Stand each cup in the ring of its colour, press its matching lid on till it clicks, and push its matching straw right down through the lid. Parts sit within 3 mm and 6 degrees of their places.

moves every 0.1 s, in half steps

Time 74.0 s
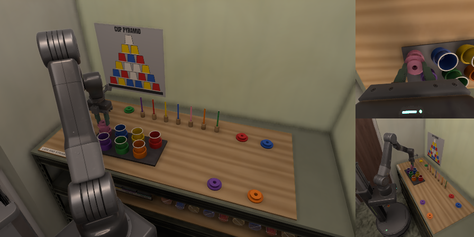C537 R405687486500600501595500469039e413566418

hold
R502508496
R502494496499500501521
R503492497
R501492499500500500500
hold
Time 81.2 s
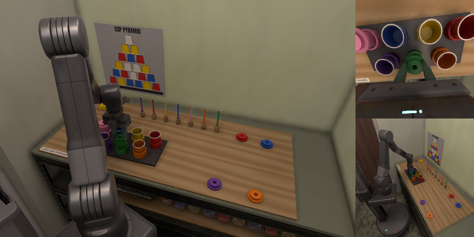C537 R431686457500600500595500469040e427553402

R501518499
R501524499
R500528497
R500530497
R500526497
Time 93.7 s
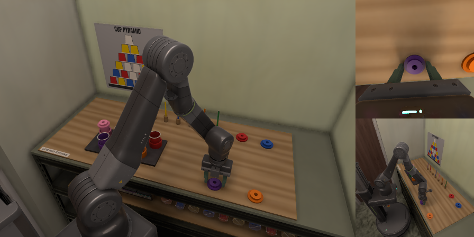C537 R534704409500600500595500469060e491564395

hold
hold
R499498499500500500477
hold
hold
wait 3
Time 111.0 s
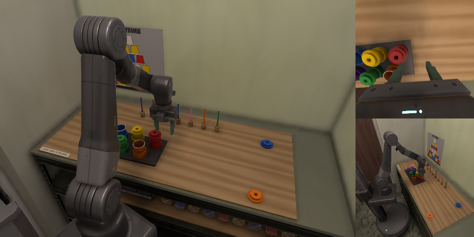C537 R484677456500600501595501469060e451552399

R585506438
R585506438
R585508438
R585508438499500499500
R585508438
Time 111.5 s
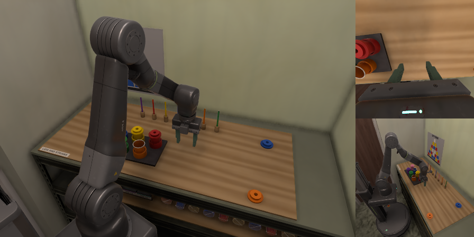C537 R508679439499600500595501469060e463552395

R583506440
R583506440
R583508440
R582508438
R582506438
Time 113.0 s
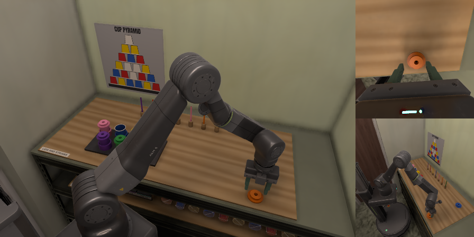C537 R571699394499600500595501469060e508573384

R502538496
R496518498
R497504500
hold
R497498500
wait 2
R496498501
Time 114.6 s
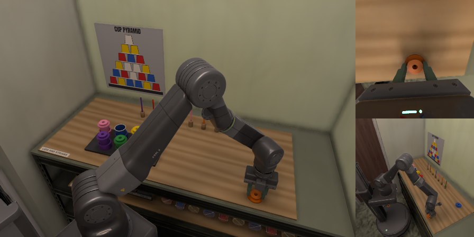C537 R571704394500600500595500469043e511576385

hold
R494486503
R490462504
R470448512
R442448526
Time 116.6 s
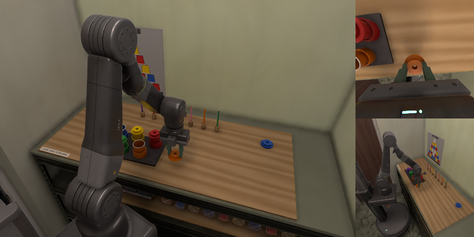C537 R494686431500600500595499469039e456550393

R405488544
R403488546
R403490546
R408490544
R412490543
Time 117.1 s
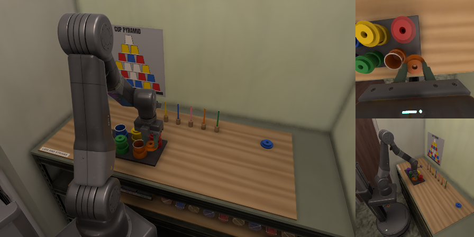C537 R467683443501600500595499469039e443549394

R426490535
R449494525
R473496514
R488498505
hold
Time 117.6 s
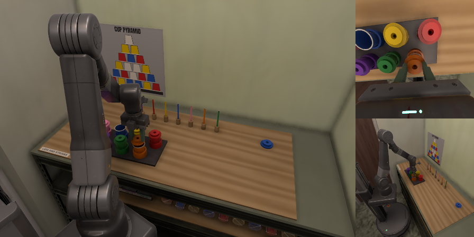C537 R453681450500600500595500469039e437549396

hold
hold
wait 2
R504500496
hold
hold
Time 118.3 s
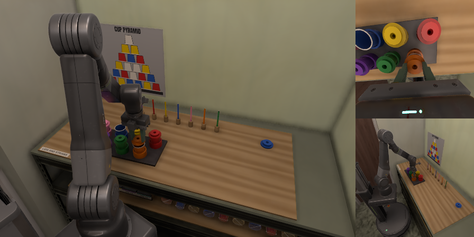C537 R453681450500600500595500469039e438549396

hold
R500510500
R500522500
R501522499
R500516497
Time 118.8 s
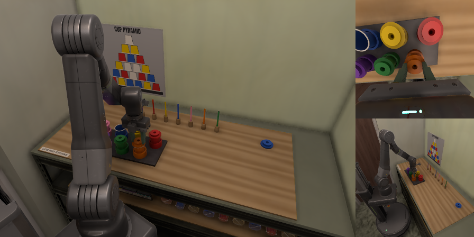C537 R453685450500600500595500469039e437551399

R500516497
R501518499
R501522499
R501528499
R501530499
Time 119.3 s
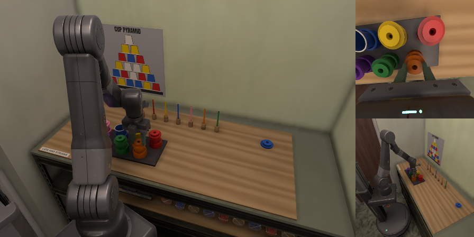C537 R453687450500600500595500469039e438552401

R501526499
R501512499
R500496497500500500521
R500494497
R500494500500500500500
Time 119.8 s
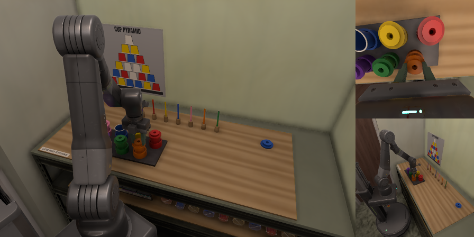C537 R453686450500600500595500469039e437551399

R500496500
hold
hold
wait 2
R503476497
R510456499
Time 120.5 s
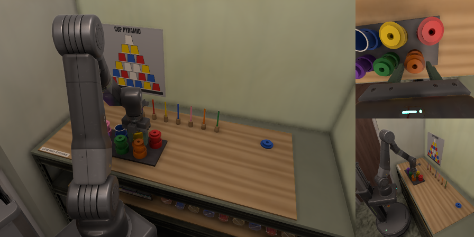C537 R453685450500600500595500469060e438550398

R538458503501502499500
R569472507501504499500
R592486511503508500500
R603496511504510499500
R607502513506510497500
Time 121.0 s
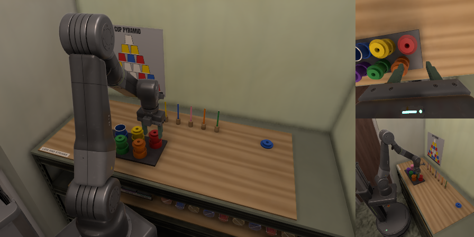C537 R472677453500600502593500464060e446550395

R607504513506512497500
R606506511504512496500
R606506511506512495500
R606504511506512495500
R606504511504510496500
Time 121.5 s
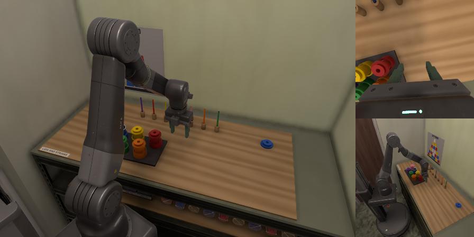C537 R499679456503600507589500455060e459554401

R606504511506510497500
R606504511506512497500
R604504510506512495500
R604504510506512495500
R606502511504512496500
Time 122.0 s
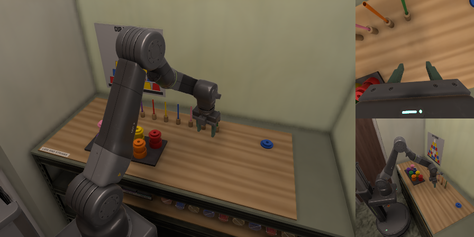C537 R531680460507599511583500445060e474562406

R606504511504512496500
R604504513504512496500
R604502513506512495500
R604502510506510495500
R604504510504510496500
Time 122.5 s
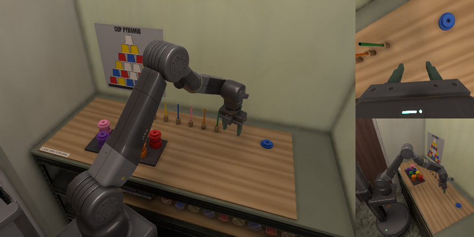C537 R558681463511598514577501436060e490573410

R604506513503512494500
R604508513505512493500
R603512511506512495500
R600520511504510496500
R593534509503510494500
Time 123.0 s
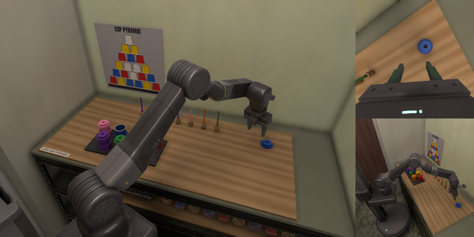C537 R590685467517597517569500428060e506591414

R582546509503508494500
R562558505
R539566504
R518556502
R504538502
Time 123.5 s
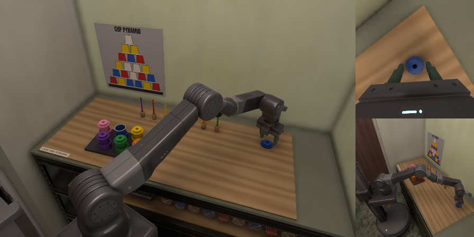C537 R605701469519597517567500426060e517611417

R497518500
hold
hold
hold
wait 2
R494496500
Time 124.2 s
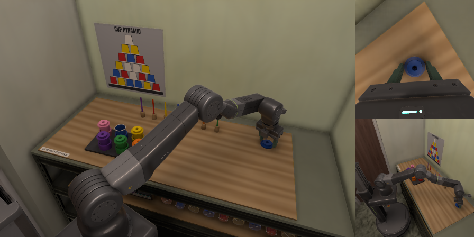C537 R605704469519597517567500426060e517613418

hold
hold
hold
R497498500500500500477
hold
hold
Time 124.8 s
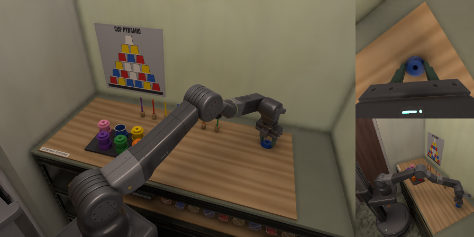C537 R605703469519597517567500426041e517612418

hold
hold
hold
R494486500500500500495
R489464500
R467446500
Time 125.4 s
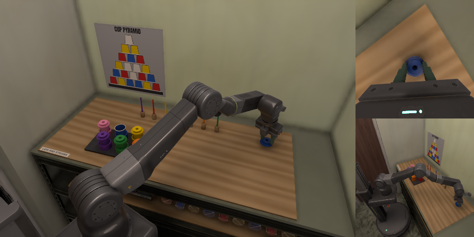C537 R603699469519597517567500426040e516610417

R435444503
R409454505500498500500
R395470507500496500500
R392482507500496500500
R392486507500494500500
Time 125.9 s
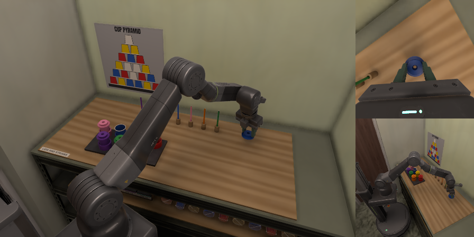C537 R577690471520596518569500427040e501587416

R391486505499494501500
R391486505500496503500
R392486507501496501500
R394486506500494500500
R391486505499494501500
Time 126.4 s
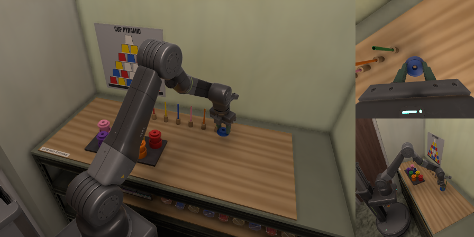C537 R548686472518596519572500431040e484572414

R391486505499496501500
R394486506500496500500
R394488506500494500500
R394488506501494501500
R392486507501494501500
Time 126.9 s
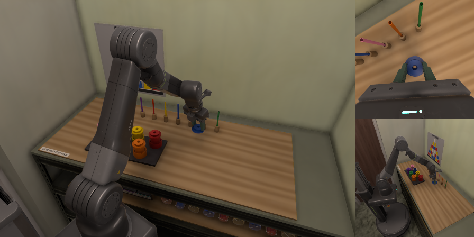C537 R518683474517596520576500434040e467563412

R392486504
R392486504500496500500
R394486506499494501500
R394488506499494501500
R394488506500494500500
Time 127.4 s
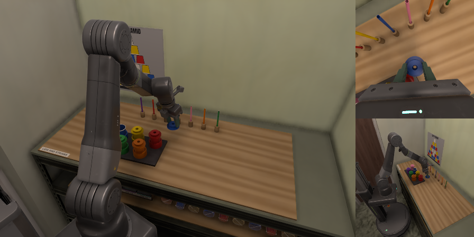C537 R489680476517597520579499438040e452557408

R394486506501496501500
R392486504501496501500
R392486504501494501500
R394488506499494501500
R395488504499496501500
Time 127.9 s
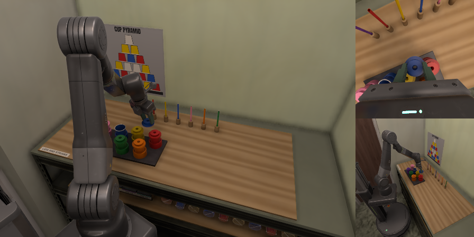C537 R459676478516597521581499442040e438553404

R394490506501494501500
R392494504501494501500
R398500504
R404508505500496500500
R425518504
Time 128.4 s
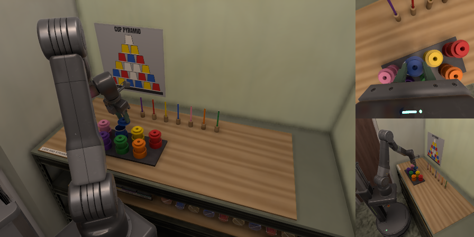C537 R431677480515596522584499445040e425554403

R455524501
R480522499500500503500
hold
hold
hold
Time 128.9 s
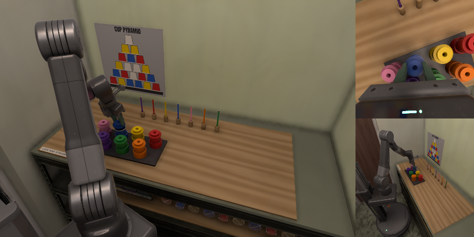C537 R427680480514597522584500445040e422556406

hold
hold
hold
R504500496
R506500497
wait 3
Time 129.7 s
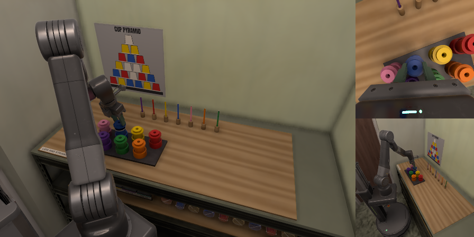C537 R427680480514597522584500445040e422556406

R500510497
R500520497
R500520497
R500516497
R500516497
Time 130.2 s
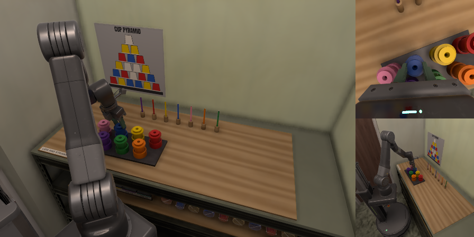C537 R427685480514597522584500445040e421557408

R501518499
R501526499
R501528499
hold
R501524499
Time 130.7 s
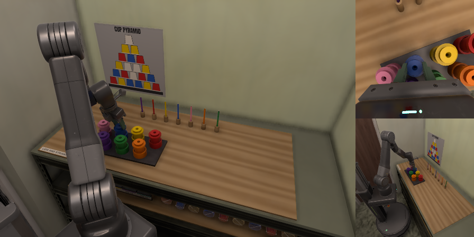C537 R427686480514596522584500445040e421558410

R501508499
R501494499499500501520
R503490500
hold
hold
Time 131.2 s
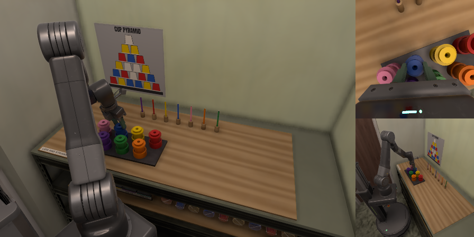C537 R427685480514597522584500445043e421558409

hold
hold
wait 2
R503476500
R504450504500500500463
R509434516499498501500
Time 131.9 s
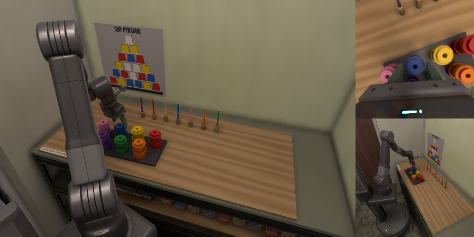C537 R427680481514597522584500445060e422556405

R514430533496496501500
R523438555493492504500
R533452571490488507500
R536468581487486507500
R538478585487484507500
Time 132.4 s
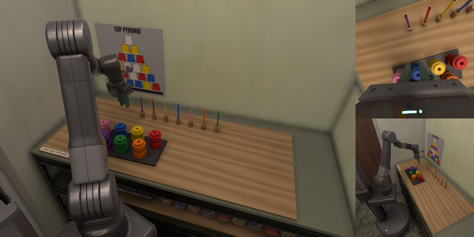C537 R434665497508599515588500453023e428558410

R539482586487484507500
R538484585487486507500
R538492585487486507500
R536504581488486505500
R530530562491490502500
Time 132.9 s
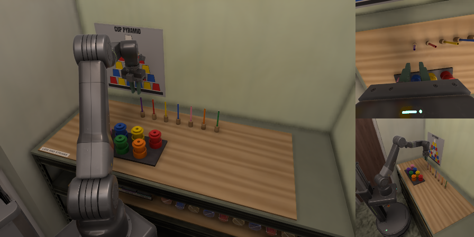C537 R444663521501600502594500466023e433575432

R520552542496494501500
R509568519
R501574504
R500560497
R500540497
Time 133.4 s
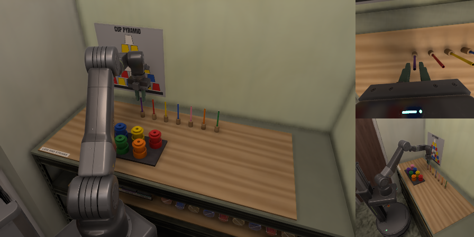C537 R447681527500600500595500469023e434586442

R500518497
hold
hold
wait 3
R500496497
hold
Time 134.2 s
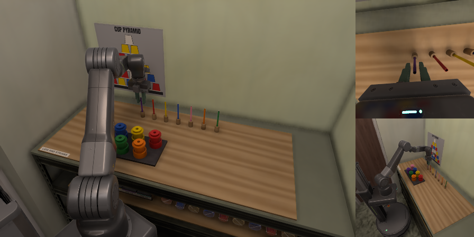C537 R447683527500600500595500469023e434587442

hold
hold
R500496497500500500484
hold
hold
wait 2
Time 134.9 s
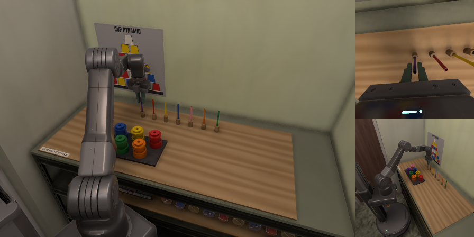C537 R447683527500600500595500469007e434587442

hold
hold
R500494497
R500472497
R500448497
R499426493
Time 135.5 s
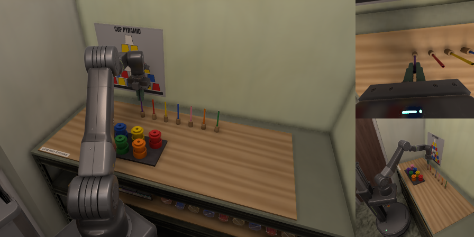C537 R447677527500600500595500469007e434585441

R494420484
R478436458
R459460429
R451472412
R449478406
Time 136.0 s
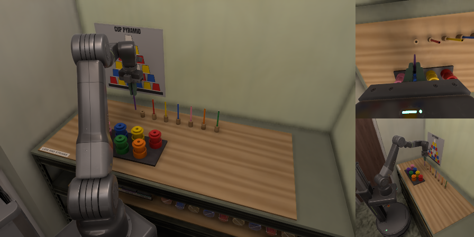C537 R439663513500600500595500469007e431570427

R447482404
R446484406
R446484406
R447484404
R446484403
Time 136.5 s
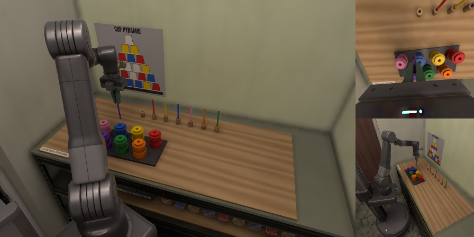C537 R424658488500600500595500469007e426555406

R446486406
R450490410
R454494417
R466502439
R479510462
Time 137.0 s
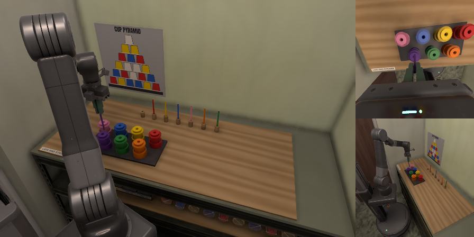C537 R411657465500600500595500469007e424548389

R492508483
hold
R503500497
hold
R501500499
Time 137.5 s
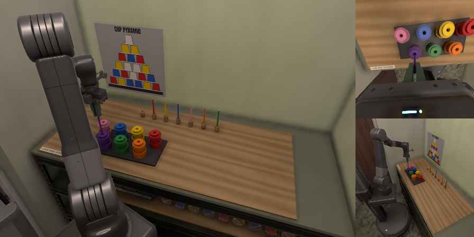C537 R410658463500600500595500469007e424548388

R501510499
R501522499
R501530499
R501532499
R503542497
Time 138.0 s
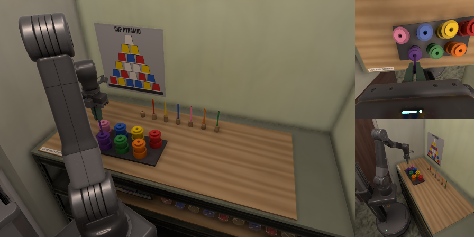C537 R410664463500600500595500469007e423549391

R501554499
R501558499
R500556497
R502546496
R501534499500500500512
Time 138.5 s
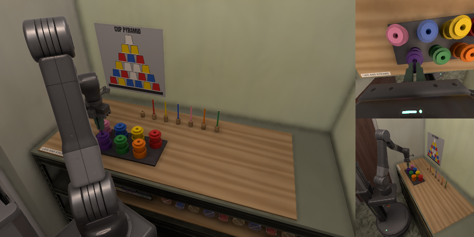C537 R410677463500600500595500469007e419553399

R501520499
hold
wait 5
R501500499
hold
R501500499
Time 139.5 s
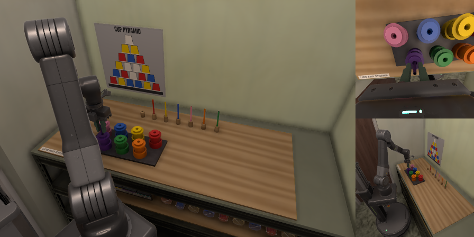C537 R410680463500600500595500469019e419554400

hold
hold
R501472499500500500504
R501444499
R506420500
R511408506
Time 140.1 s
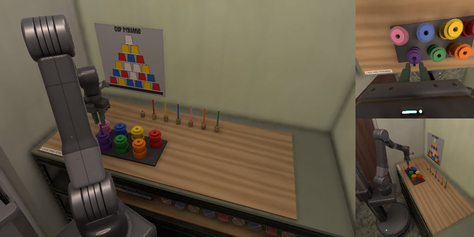C537 R411667464500600500595500469023e421550394

R529418520
R550438536
R572468551
R584490559
R588504563
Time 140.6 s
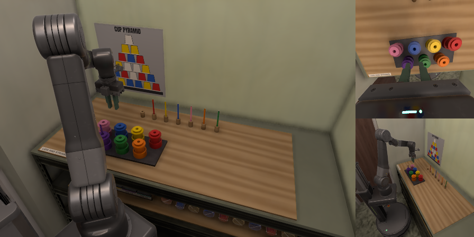C537 R425656475500600500595500469023e428550395

R588508563
R588510563
R588510563
R588508563
R588508563
